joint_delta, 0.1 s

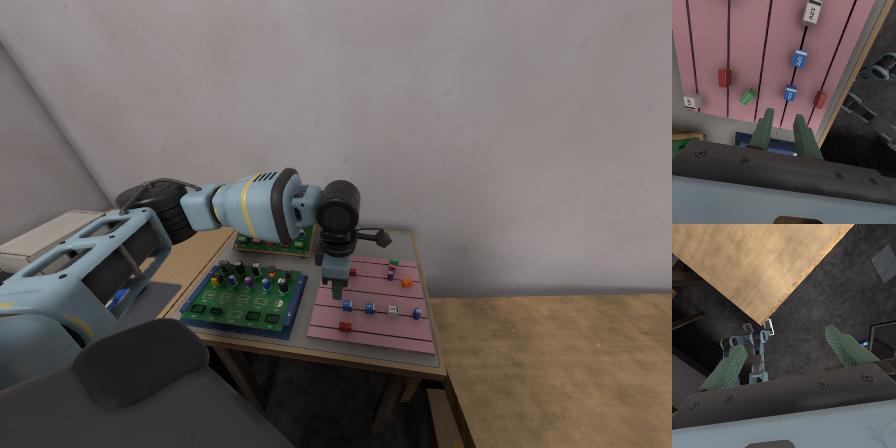R joints 132 80 -74 130 -69 110 -127, 341 -363 218, 0 0 -100, 0 -100 0, 110. L joints 111 47 -82 113 86 -94 0, 468 210 68, 0 0 -100, -91 -41 0, 28. Torso joints 386. Base. Head 32 36. Camera 196 46 472, 69 43 -59, 53 -85 0

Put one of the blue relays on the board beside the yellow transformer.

R500500500501501500501500 L483467491482477515514499 B500500500 E499500
